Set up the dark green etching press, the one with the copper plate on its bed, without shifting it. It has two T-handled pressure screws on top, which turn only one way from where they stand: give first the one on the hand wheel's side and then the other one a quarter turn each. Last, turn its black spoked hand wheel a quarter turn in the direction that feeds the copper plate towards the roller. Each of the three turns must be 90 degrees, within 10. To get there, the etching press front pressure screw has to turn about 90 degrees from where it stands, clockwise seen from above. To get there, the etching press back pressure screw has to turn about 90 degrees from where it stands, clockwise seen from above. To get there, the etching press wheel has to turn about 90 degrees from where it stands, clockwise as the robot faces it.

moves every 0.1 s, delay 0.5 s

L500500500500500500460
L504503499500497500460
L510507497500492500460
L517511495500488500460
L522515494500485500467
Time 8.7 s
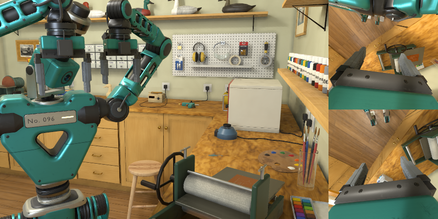C511 R441529428500600500589500547094e376506415 L467529484500600500589500546094e496500547

L524517493500482500500
L524517493500482500500
L524517493500482500500
L524517493500482499500
L524517493500482499500
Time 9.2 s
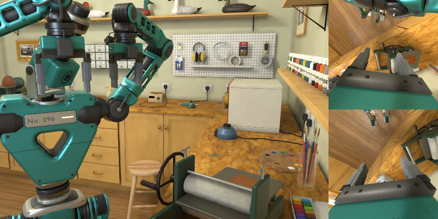C511 R441529428500600500589500547094e376506415 L474534483500600500579500561065e498502548

L524517493500482500500
L524518493500482500500
L523518493499482499500
L523518493499483499500
L523518493500483500500e502501498
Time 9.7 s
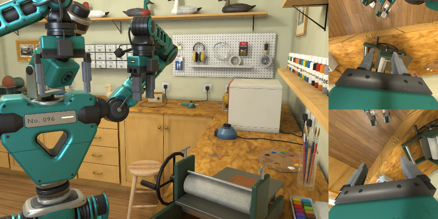C511 R441529428500600500589500547094e376506415 L487543479500600500553500585050e502506549

L523519493500482500500
L522519493500482499500
L522520494500482499500
L521521494500482500500
L520522494500482500500
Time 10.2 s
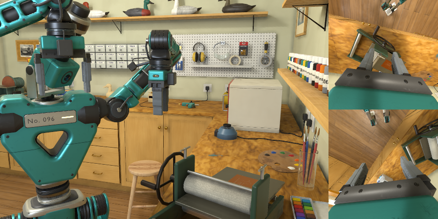C511 R441529428500600500589500547094e376506415 L501554475499600500521500598050e505508548

L519523494500482499500
L514520496499485499500
L508516498499489500500
L504511499500493500500
hold
